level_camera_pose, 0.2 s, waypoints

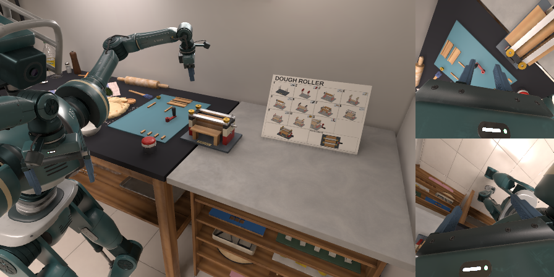R -353 440 507, 0 100 0, -93 -1 -38, 110. L -73 402 1216, 10 96 27, 3 27 -96, 42. Base. Camera 1573, 0 52 85, 100 0 0
R412610377500600500407499462110 L482601554510596527503527404042 B500500500

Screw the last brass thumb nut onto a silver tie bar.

L475601563511594533518530406042
